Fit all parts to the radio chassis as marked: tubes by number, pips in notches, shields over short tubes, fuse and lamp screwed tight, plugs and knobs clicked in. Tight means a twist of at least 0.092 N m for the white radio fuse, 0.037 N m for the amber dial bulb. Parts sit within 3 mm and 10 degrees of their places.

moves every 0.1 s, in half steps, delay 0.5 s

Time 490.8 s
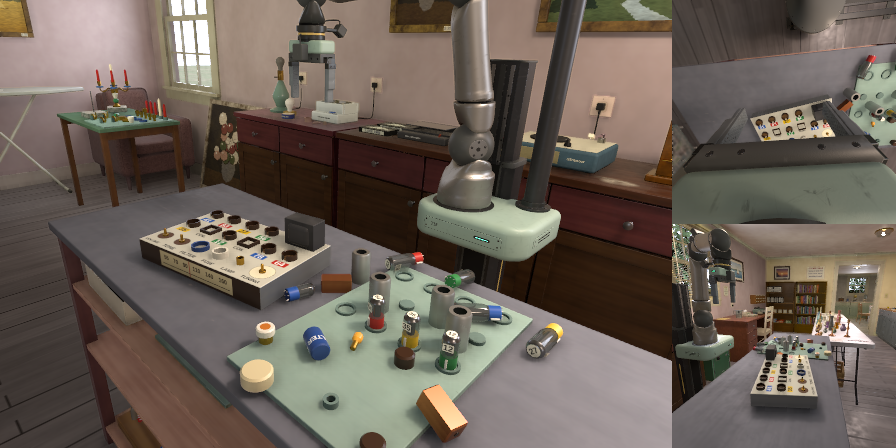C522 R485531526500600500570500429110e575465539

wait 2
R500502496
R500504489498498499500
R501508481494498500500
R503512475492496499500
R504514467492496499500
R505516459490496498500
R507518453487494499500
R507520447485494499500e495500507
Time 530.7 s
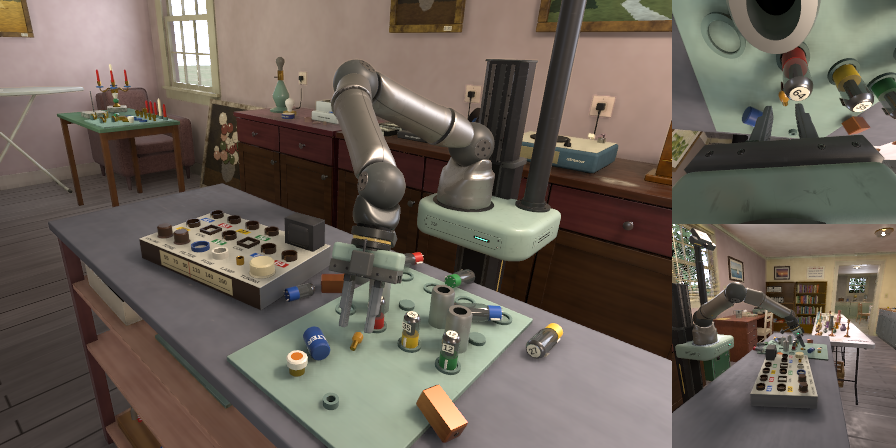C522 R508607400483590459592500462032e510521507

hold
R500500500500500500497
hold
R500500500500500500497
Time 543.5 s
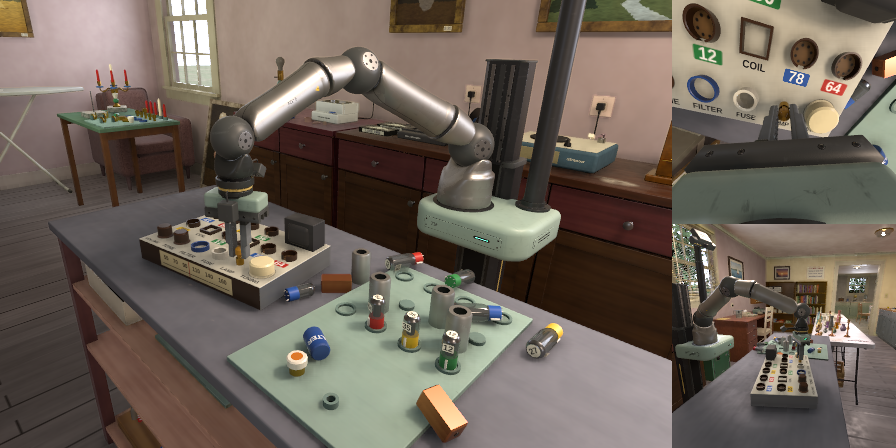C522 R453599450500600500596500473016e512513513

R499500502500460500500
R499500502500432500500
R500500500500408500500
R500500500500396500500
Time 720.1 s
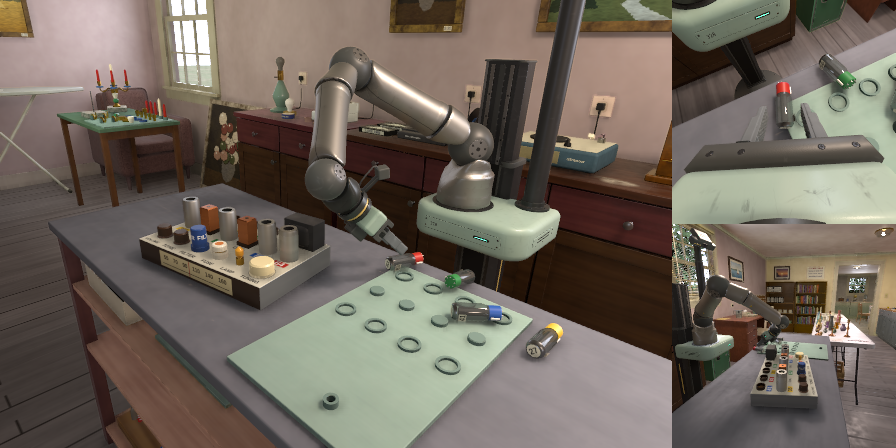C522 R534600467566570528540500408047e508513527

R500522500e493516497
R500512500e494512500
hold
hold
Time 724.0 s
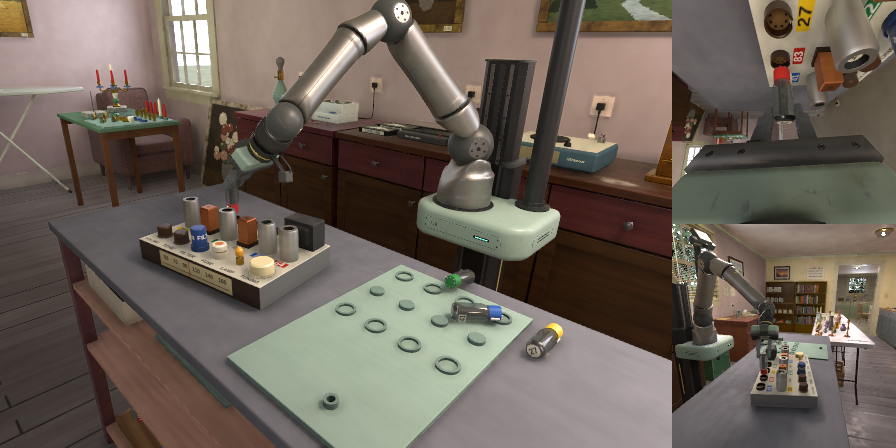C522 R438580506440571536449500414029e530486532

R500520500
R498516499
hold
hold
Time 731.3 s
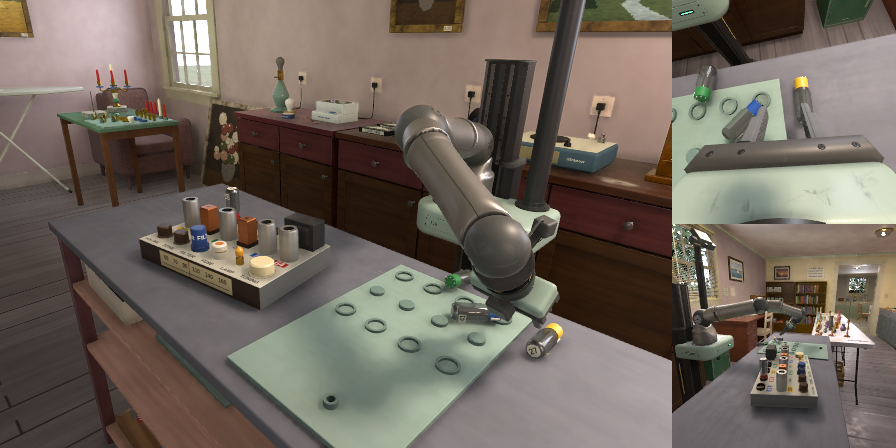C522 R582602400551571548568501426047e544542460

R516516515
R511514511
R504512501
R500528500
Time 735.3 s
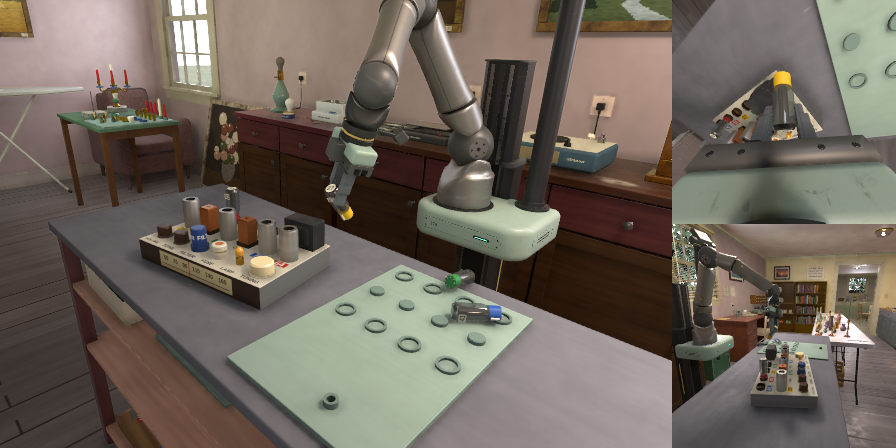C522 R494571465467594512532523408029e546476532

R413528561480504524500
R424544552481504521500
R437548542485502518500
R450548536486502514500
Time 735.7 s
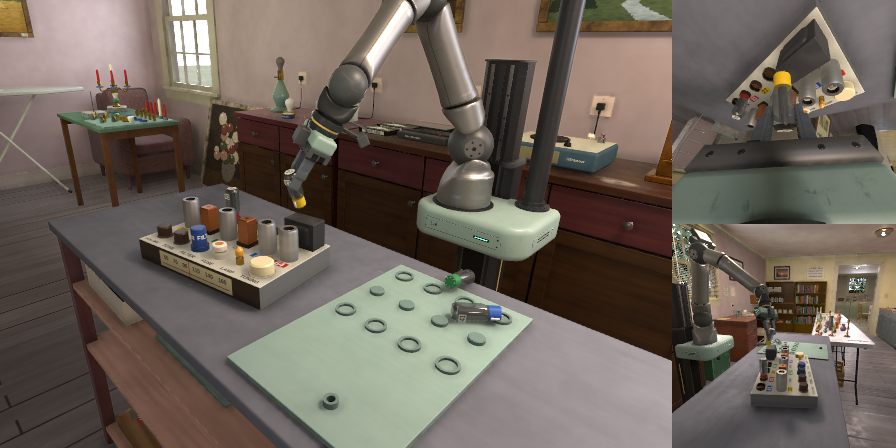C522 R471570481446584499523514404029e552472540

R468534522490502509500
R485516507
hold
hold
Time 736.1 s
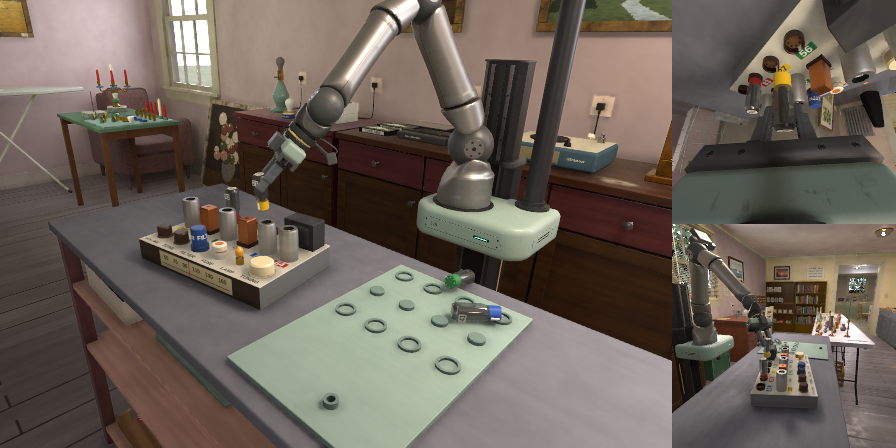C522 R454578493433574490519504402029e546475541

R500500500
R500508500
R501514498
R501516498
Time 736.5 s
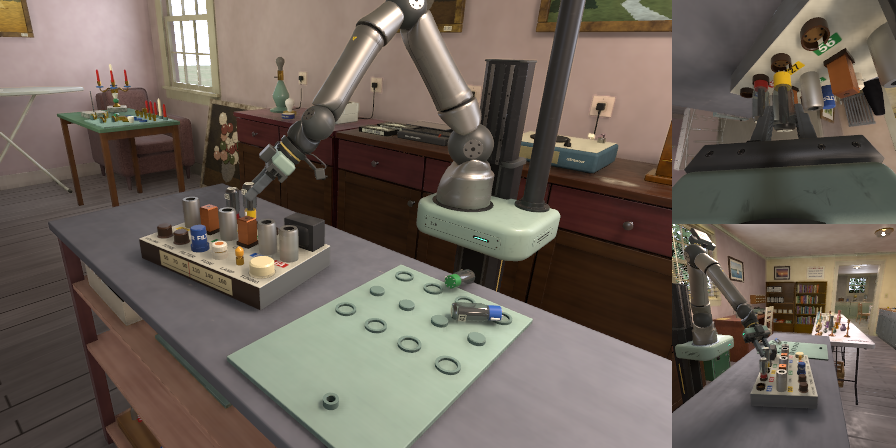C522 R449583496431571487518500402029e541478544

R500516500
R500520500
R500520500
R498514499
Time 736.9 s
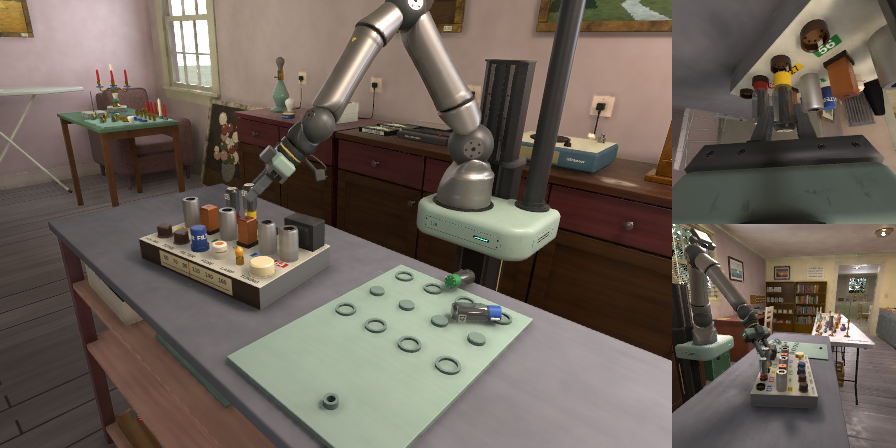C522 R449585496431571487518500402029e540479544

hold
hold
R498514499
R498520499
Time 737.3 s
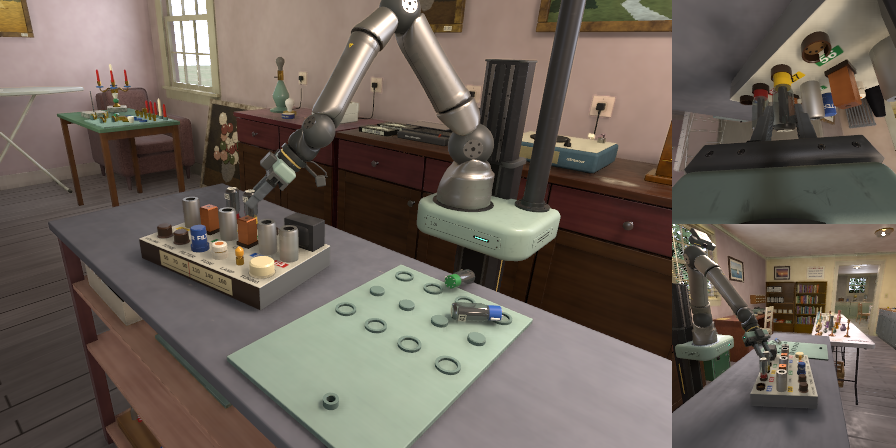C522 R450588496431571487518500402029e536481545

R498524499e484512502
R498524499e485512501
Re484512502
hold
hold
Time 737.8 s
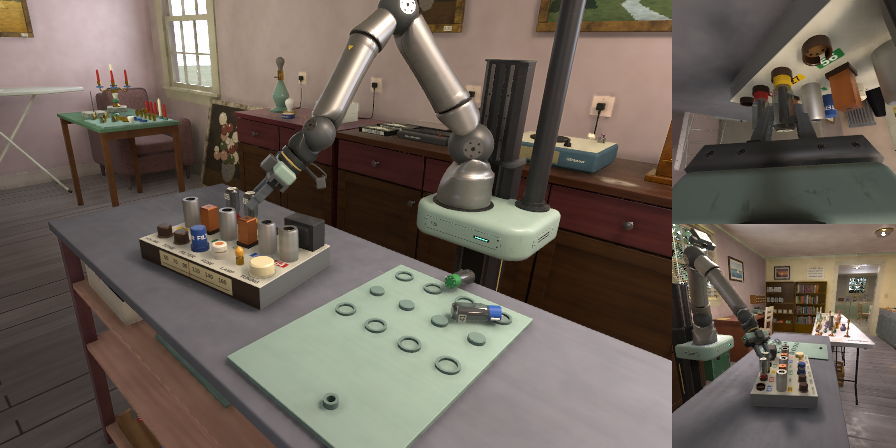C522 R450589496430570487518500402029e536481546

R498516499
R498506499
R498502499
R498498499
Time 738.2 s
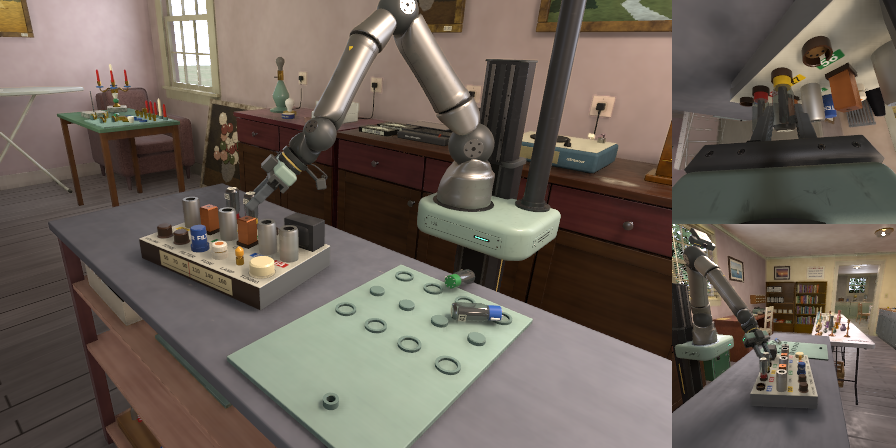C522 R450589496430570487519500402029e536481545

hold
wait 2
R498498499500500500510
hold
R498498499
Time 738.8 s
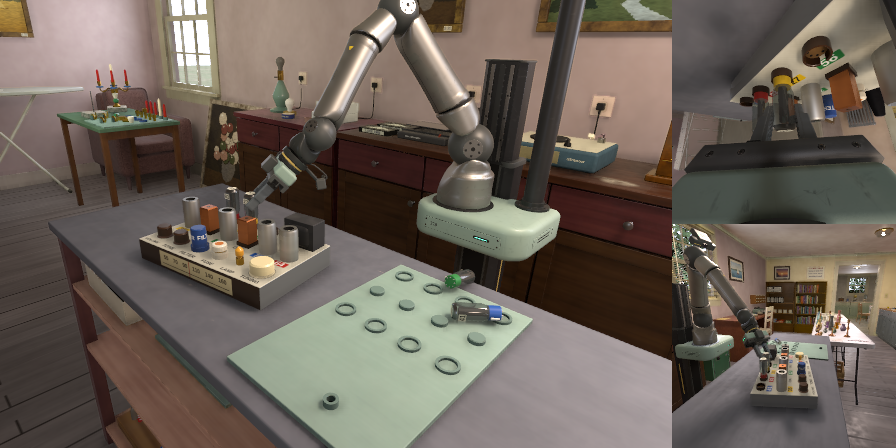C522 R450589496430570487519500402029e536481545

hold
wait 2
R500470500
R503440499499500497500
R520440488499500491500
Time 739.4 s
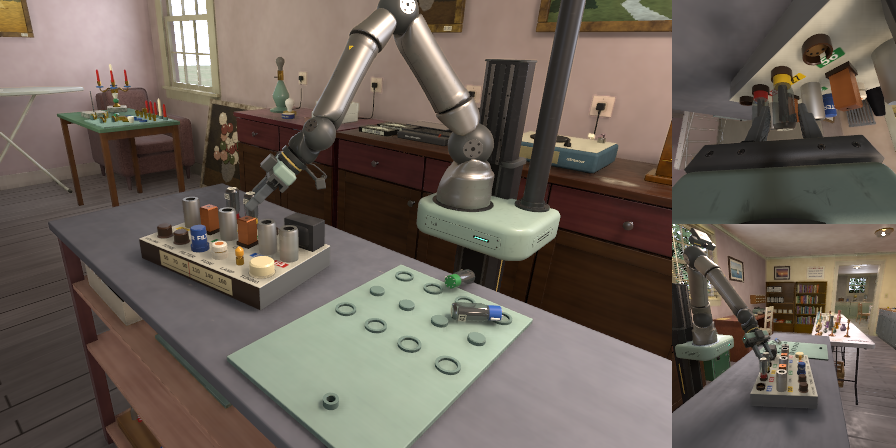C522 R449588496430570487519500402039e536481545

R531456475499500487500e550474483
R538462467498500484507e533484508
R559482458497502473500e516492521
R586504439495504462500e497500520
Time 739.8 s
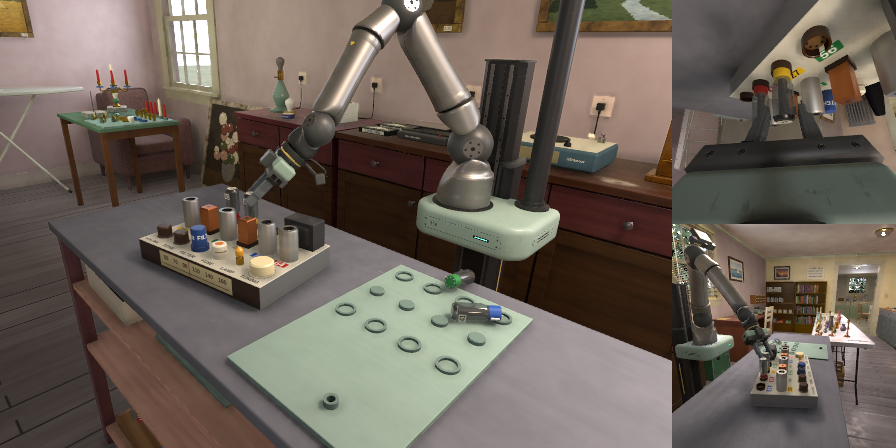C522 R450582496431571487519500402039e542477543

R600518425496504455500e482508514
R607520423496504454500e471516508
R609522422497504452500e461520500
R609520422497504452500e453524493
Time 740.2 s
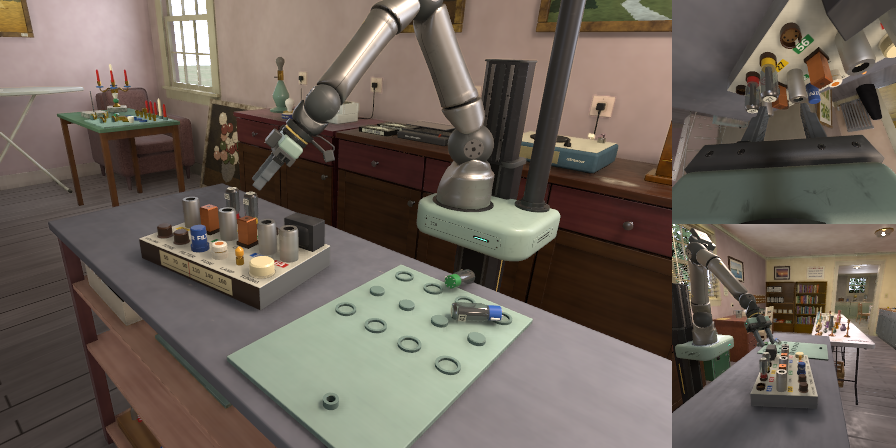C522 R459574489441579486518496402046e550473543

R610522420499504452500e448530484
R609524422501506453500e443538476
R608528424501506453500
R606532425501506453500
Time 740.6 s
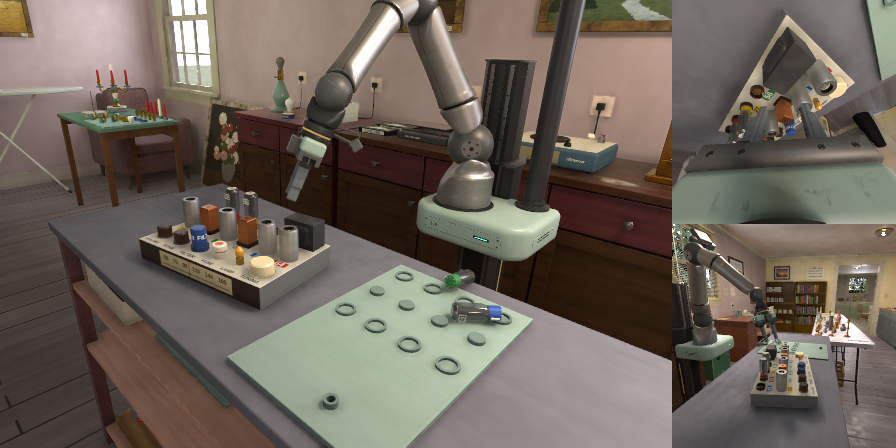C522 R482577472470594485511488401046e545476544

R606534425503504454500e436556450
R604532424505504455500e437564446
R604532424505504455500e442570439
R605530427506504455500e450574434
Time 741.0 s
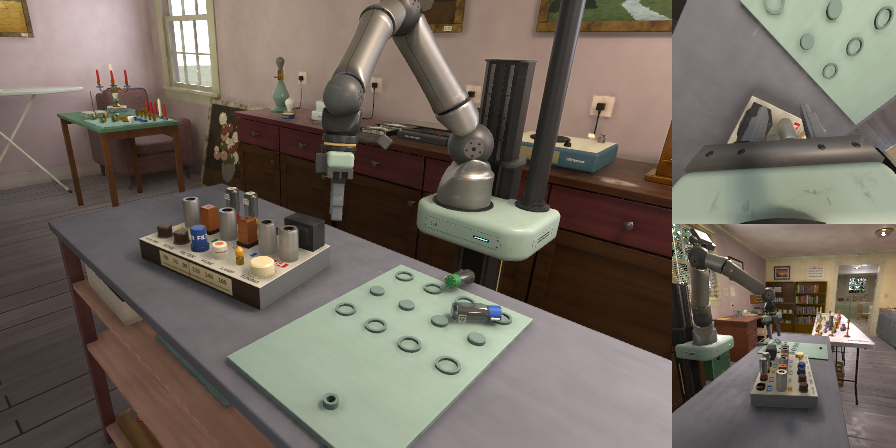C522 R506582455504599485503485401046e533483539

R603530428506504455500e456578430
R603530426506504455500e461586427
R588530437506504462500e472582434
R566532450505502470500e482570446
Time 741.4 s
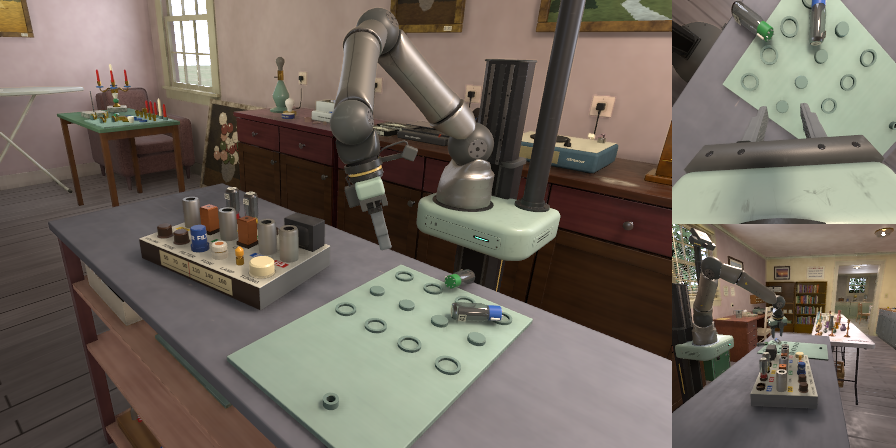C522 R530590438538592488495489401046e520497526

R539524470503502482500e489546466
R515512489e494520487
hold
hold
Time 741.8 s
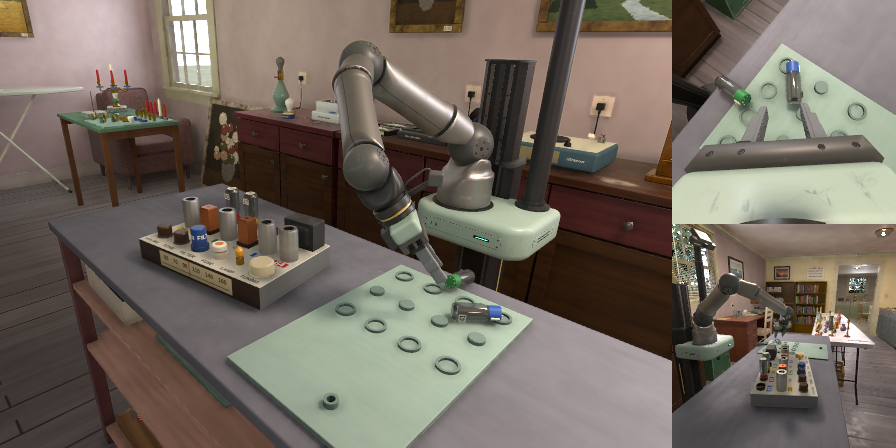C522 R552596423565576491490498401046e512514510

hold
R499510502
R501522503500502500500
R502528501
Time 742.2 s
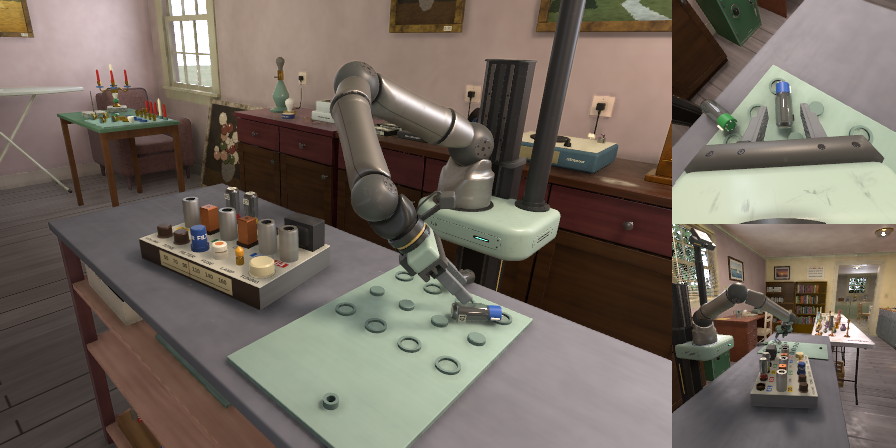C522 R557599419571570492489500401046e511521506

R500530500
R498530499
R500530500
R500526500
R500520500
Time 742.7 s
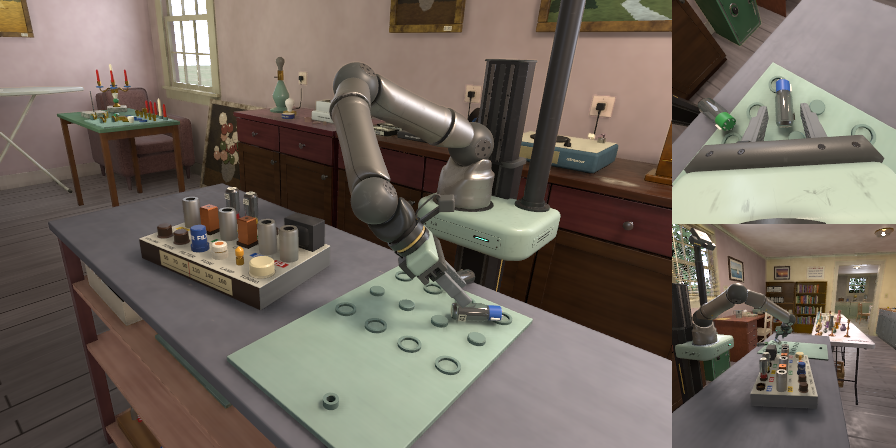C522 R557603419571570491488500401046e510522505

R500510500
hold
hold
R500500500500500500460
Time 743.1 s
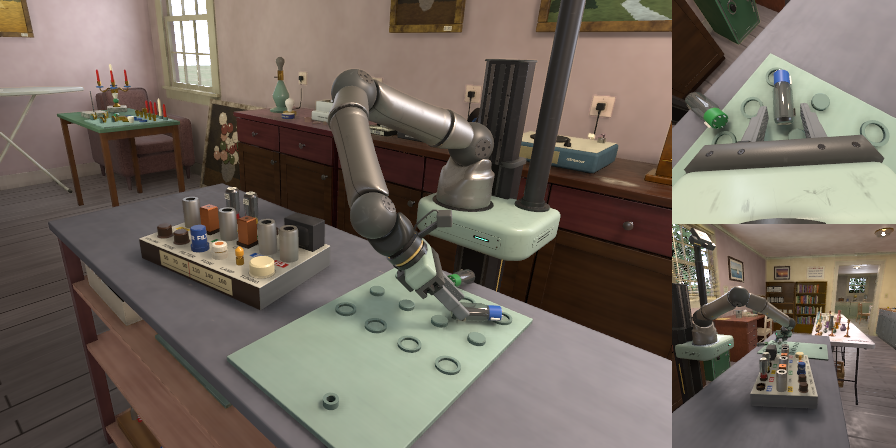C522 R557609419571570491488500401046e509526504

R500500500500500500460
R500500500500500500463
hold
hold
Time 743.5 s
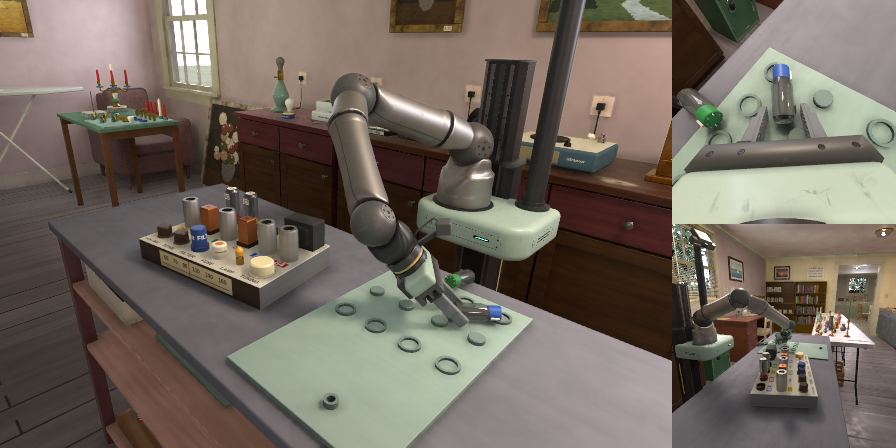C522 R557611419571570491488500401046e509526504

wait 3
R486474510502500505500e503478514
R467448524506500511500e511450528
R440440545510502519500e519428539
R416448562513502527500e527418547
R404450571514502531500e532418546
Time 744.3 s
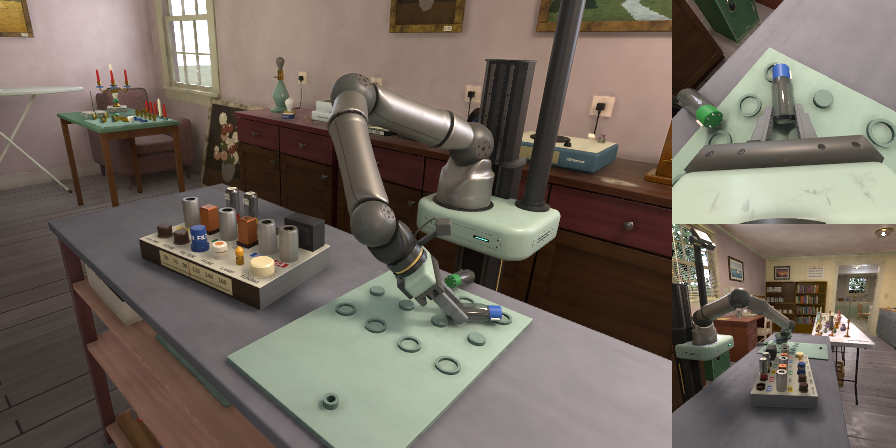C522 R557611419571570491488500401030e509527504

R403448570516502532500e537424544
R402448572516502532500e541432539
R399448573515502534500e543436538
R401448574515502534500e542442535
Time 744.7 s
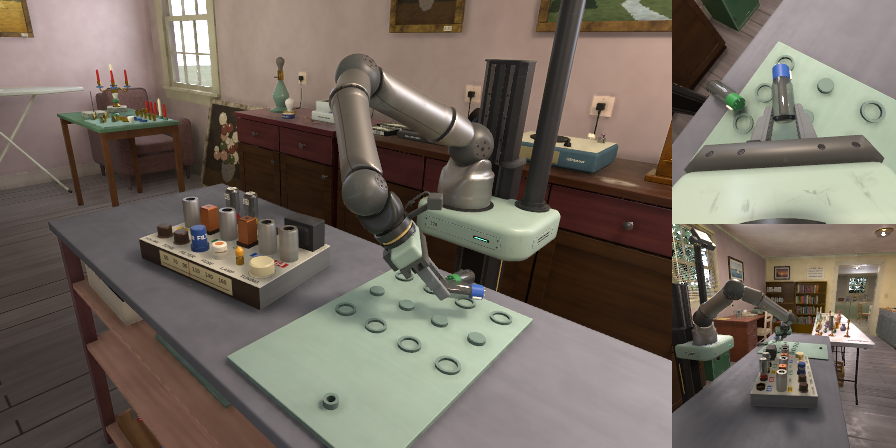C522 R544600429560580495486505401030e513512512

R399448573513502533500e541450533
R399448573512504535500e542456531
R399446573512504535500
R397448572511504534500
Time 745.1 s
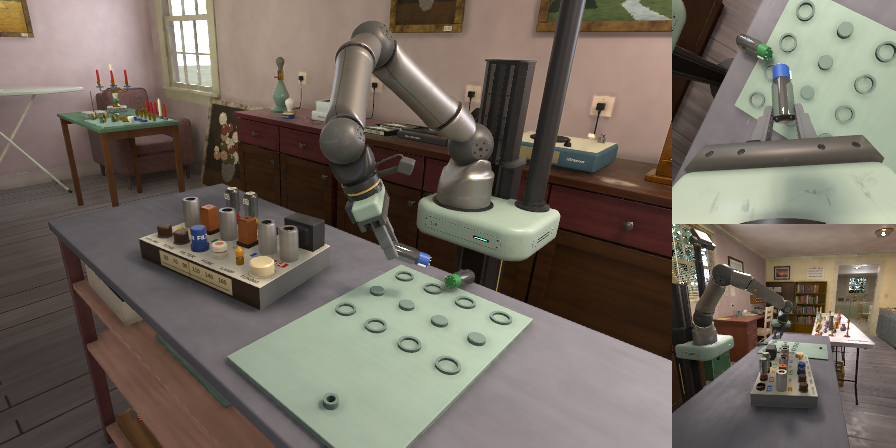C522 R523588444538592504482511402030e522496522

R397450572511504534500
R397456574512502537500e526478521
R392464576511502538500e520482520
R389468577509504538500e517486517
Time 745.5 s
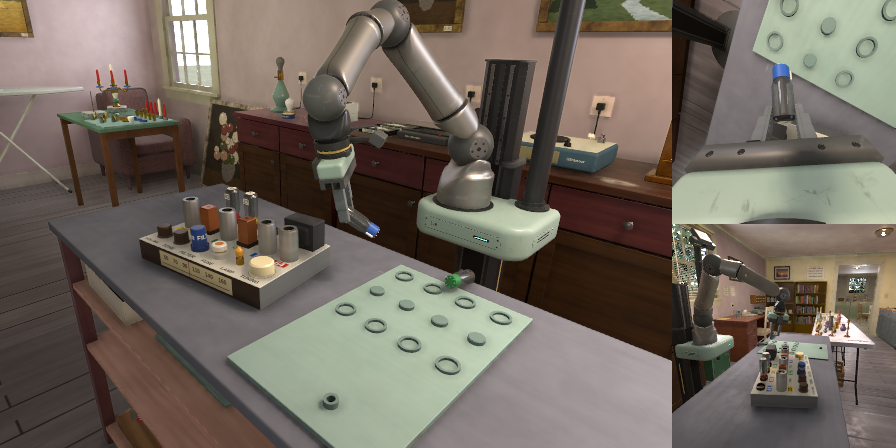C522 R500576461514598512476515404030e531486529

R392468576509504538500e516488515
R392474576508504540500e510494514
R389480577506504541500
R388488579507502539500
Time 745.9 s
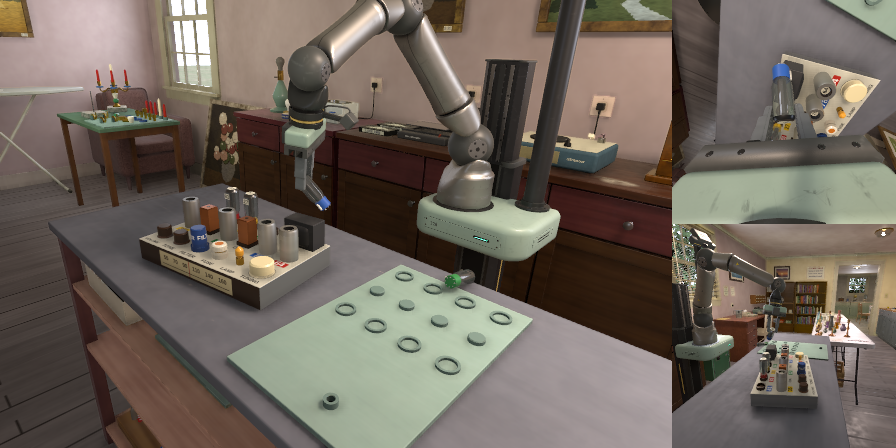C522 R477567477487597520469515406030e537481533

R389494577507502539500
R389502577506502541500e481512510
R397512572505500538500e472518511
R429550550503500527500e465524502
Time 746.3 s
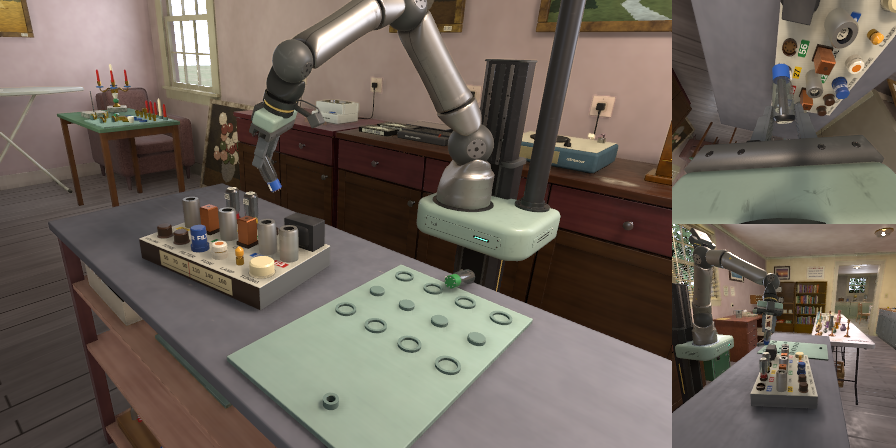C522 R450560497457586527461509408030e540479536

R463586524501500515500e459532491
R485592507e462532488
R496576500e469526490
R501542498
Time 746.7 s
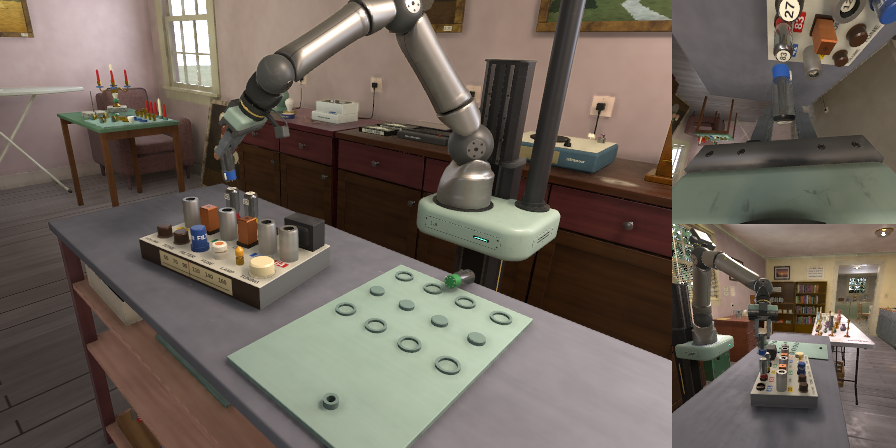C522 R429560511438572530459503409030e535482538

hold
hold
hold
R500508500
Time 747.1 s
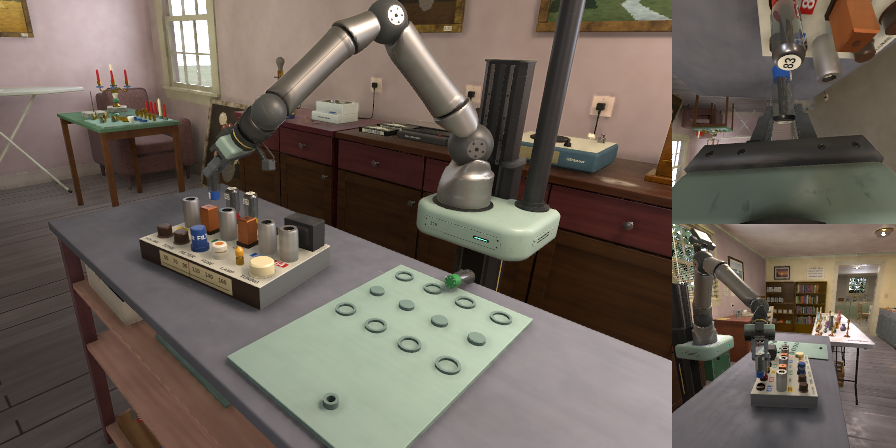C522 R424578515433567531458500409030e528488536

R500516500
R500520500
R500516500
R500518500
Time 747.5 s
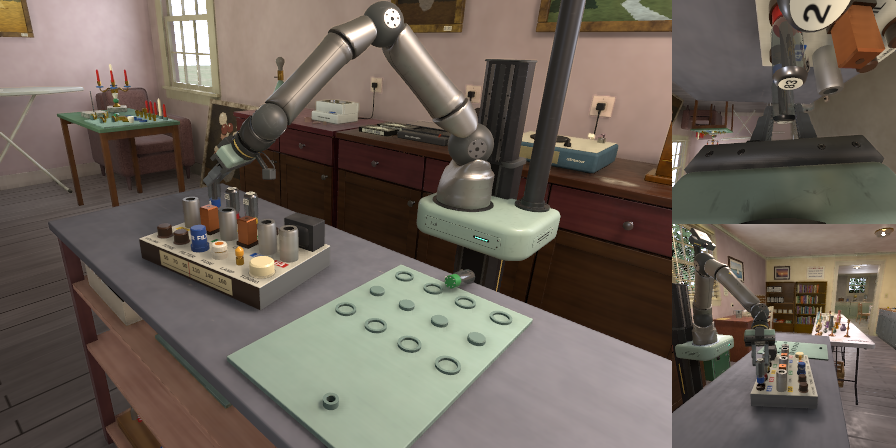C522 R424580515433568531459500409030e527488536

R500520500
R497514501
hold
hold
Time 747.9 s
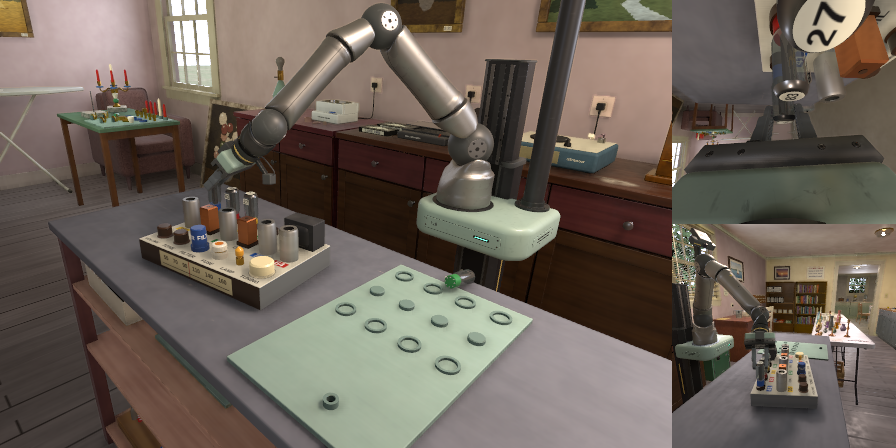C522 R424583515433568530459500409030e525490535

R499514502
R500522500
R498526499
R497528501
hold
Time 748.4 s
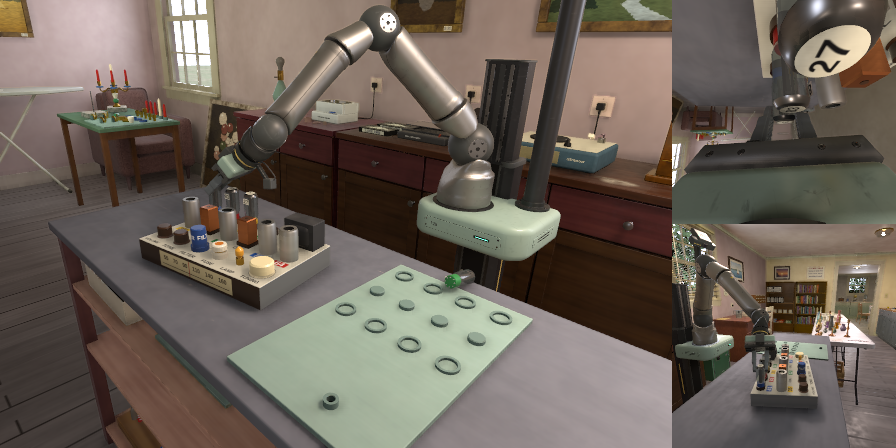C522 R425585515433568531459500409030e524491535

hold
R498518499
R498508499
R498502499
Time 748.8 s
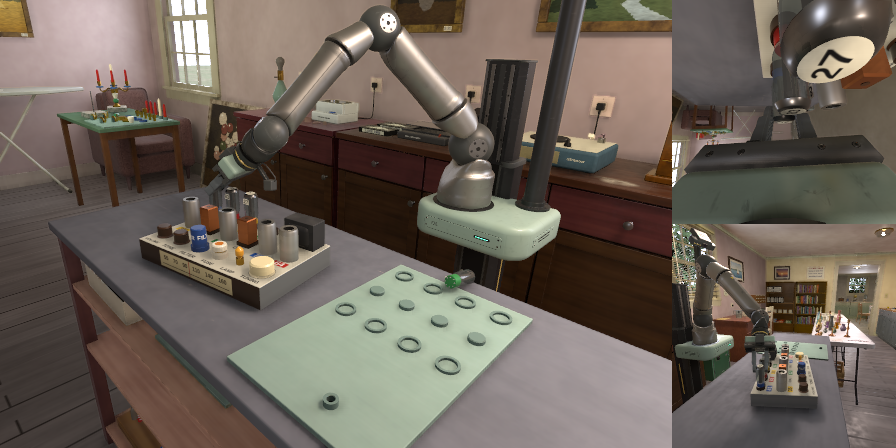C522 R425586515432567531458500409030e524491534

R498498499
hold
hold
hold
R498498499500500500510
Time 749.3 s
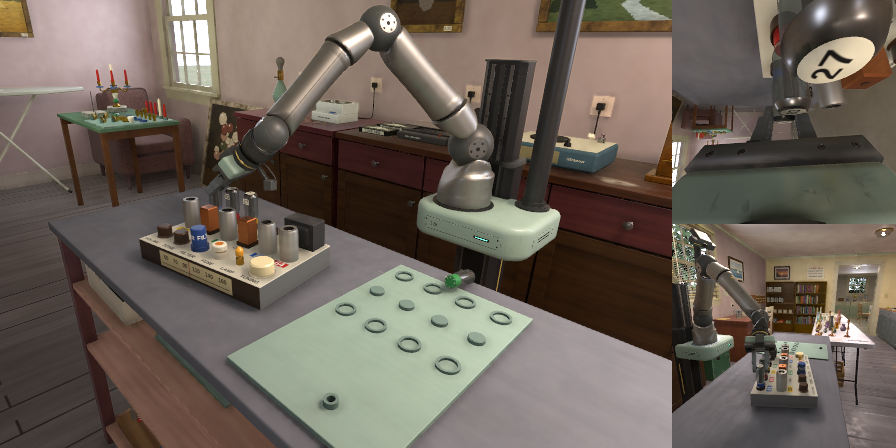C522 R425586515432567531459500409030e525491534

hold
hold
hold
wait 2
R505468498501498498500
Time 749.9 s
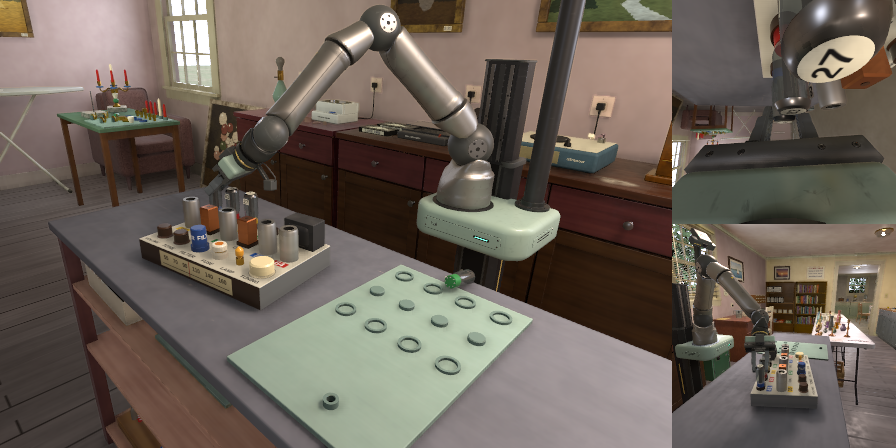C522 R424585515432567531459500409040e525491534

R515440493500496496507e533470515
R554446478501490492500e548458514
R592472460504482484500e562452506
R614486449505476481500e568452502
R621496448505474481500e568456500
R621506446505474481500e565462499
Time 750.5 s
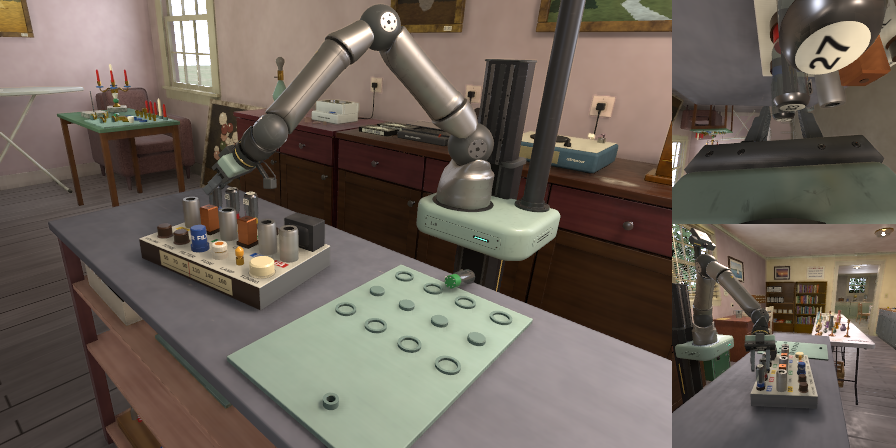C522 R425581514433567530460501409042e528487536

R624510445503472480500e561468498
R623516447503472482500e559472497
R623522447503472482500
R622526444503472482500
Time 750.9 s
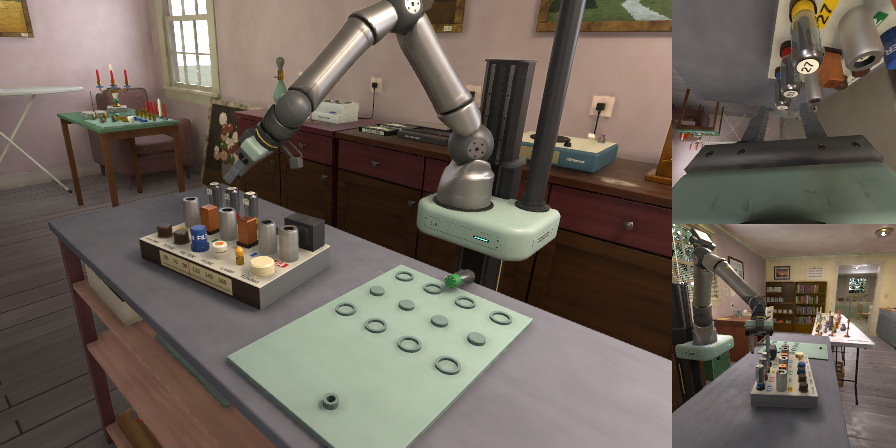C522 R446575505437574523474507404047e543477537

R621524446502472484500
R621526446501472485500
R621528446499470485500
R621530446499470485500
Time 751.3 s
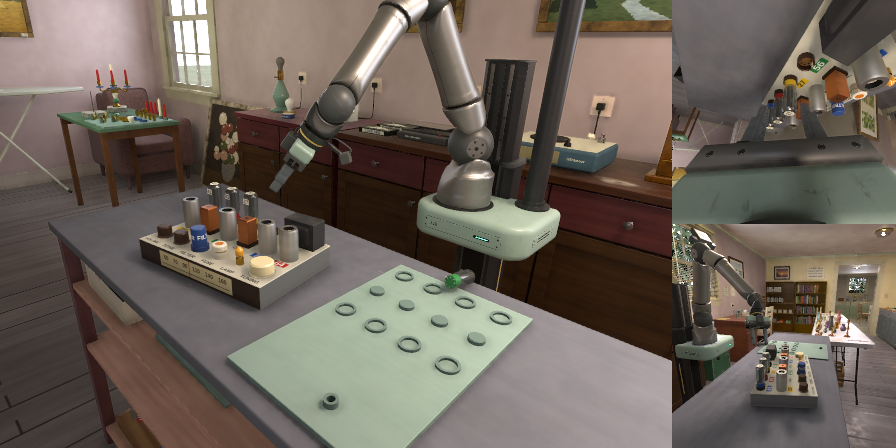C522 R473577494444582512496512401047e556471536

R621532448499470487500e518498492
R621532448499470487500e508500490
R621532448498470489500e504502484
R621532446498470489500e495504479
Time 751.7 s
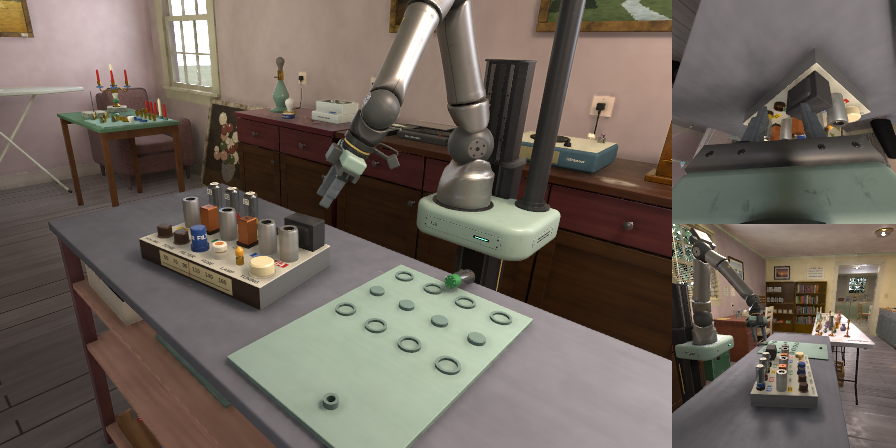C522 R500582482452587502519513403047e566467533

R619532447498470489500e487506473
R619530447495470490500e481510465
R619530447495470492500e478512457
R600526457497474492500
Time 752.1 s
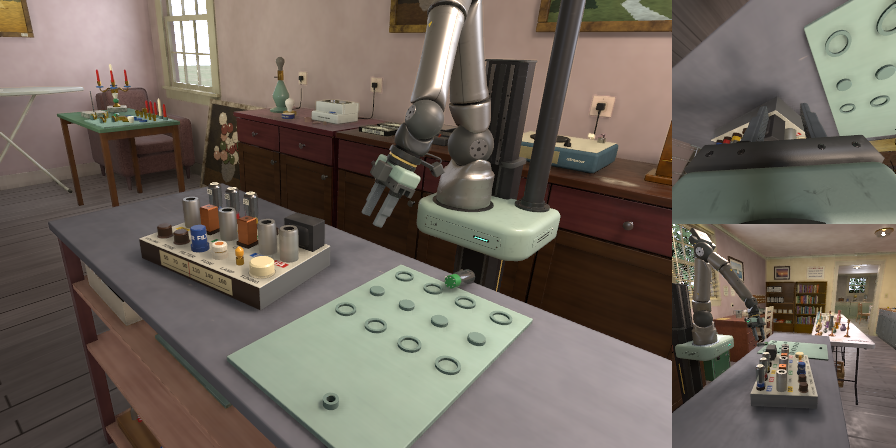C522 R527589470461592492542509410047e570467531

R575522467496480494500
R541512482497488497500
R513504494
hold
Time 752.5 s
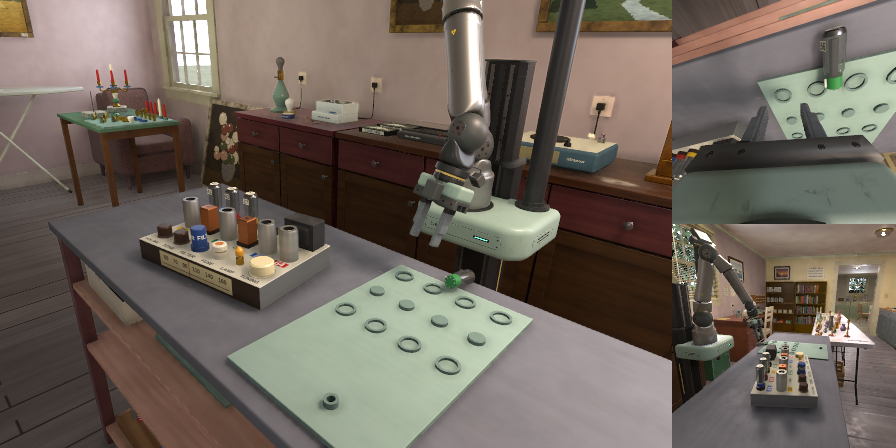C522 R553596459470594481562504421047e566469523

hold
hold
R501502503511500489500
R505506504520502480500
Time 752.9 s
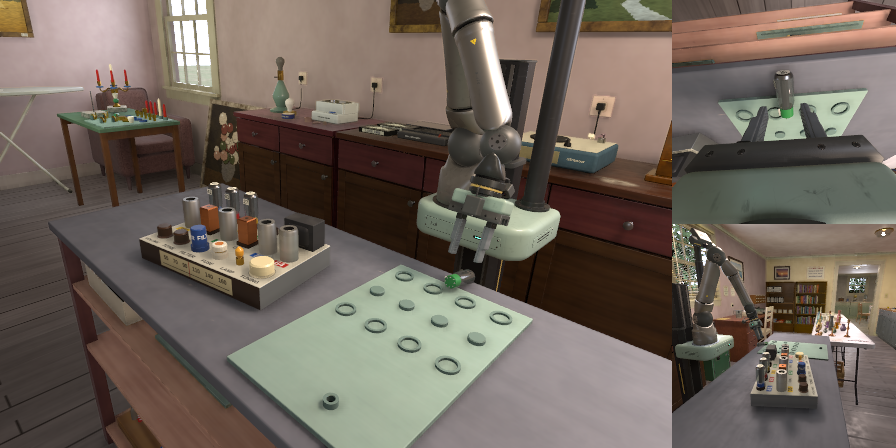C522 R567599453476594476571501430047e564471517

R505506504525502475500
R507504505525500475500e413540497
R506504507525500475500
R506504507525500475500
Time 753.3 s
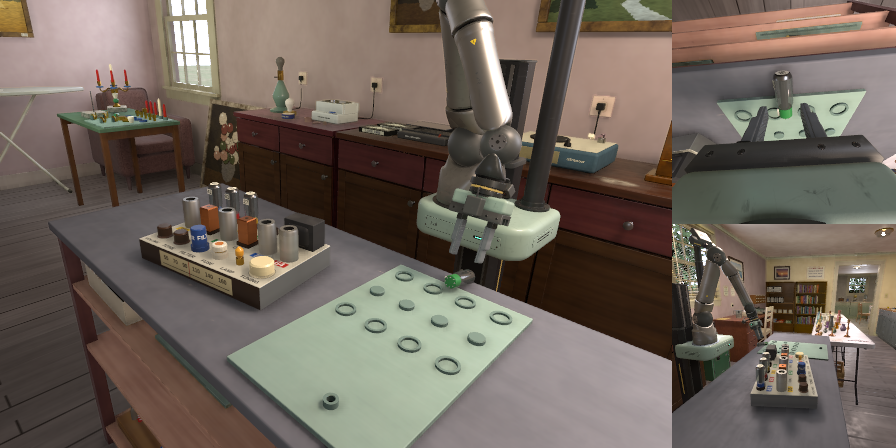C522 R567599453477595477571500430047e562472517

R506504507525500475500
R506504507523500474500
R507502505525500475500
R507500505524500477500e446554479
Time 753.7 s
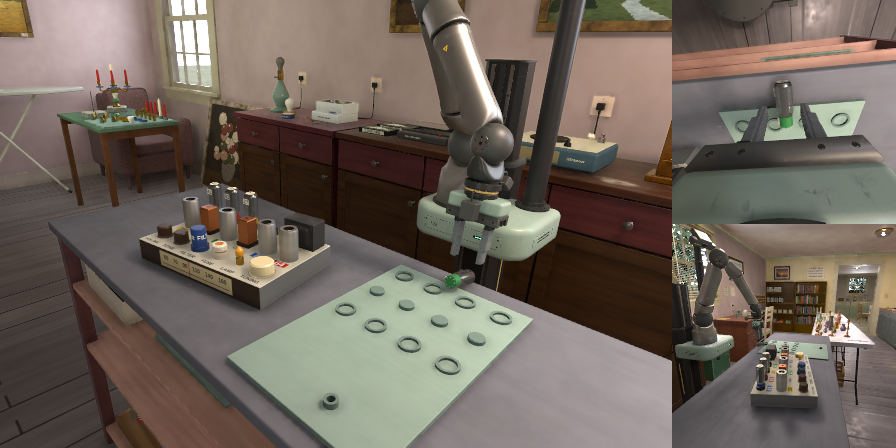C522 R568601454495600495571500429047e545480516

R505502504524500477500e450556479
R504502506522500476500
R503504503514500486500
R500510500
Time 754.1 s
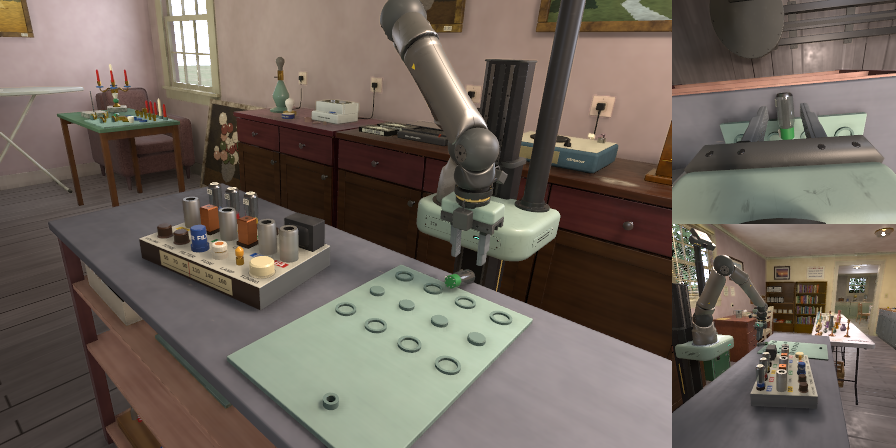C522 R570601455514598514571499429047e531491513

R502524501
R500538500
R500544500
R500542500
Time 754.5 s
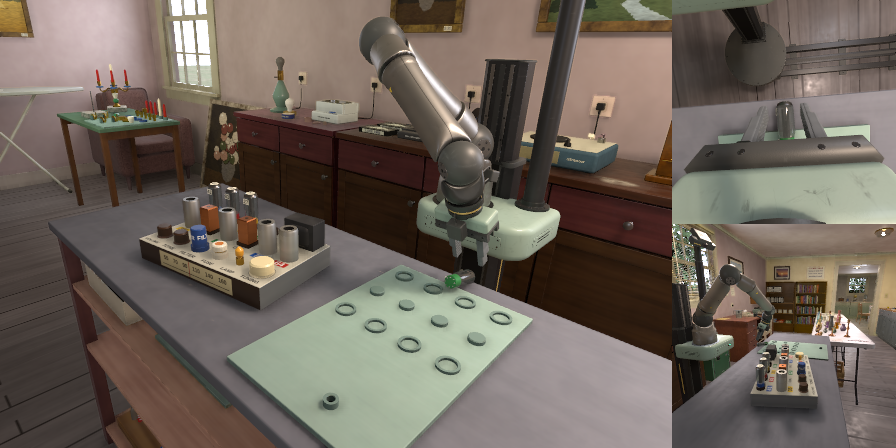C522 R571602456531590530571499429047e523501509

R500532500
R500522500e492518493
R500512500e493512497
hold
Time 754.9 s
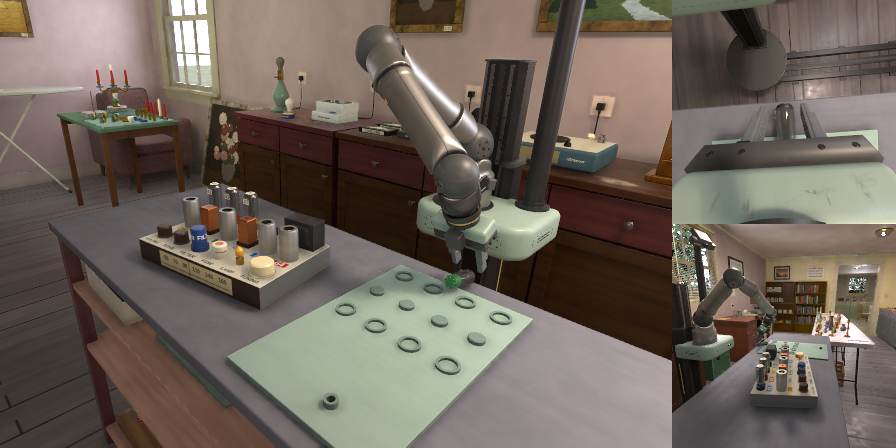C522 R571608456531590531571500429047e522504505

hold
R500500500500500500460
R500500500500500500460
R500500500500500500460
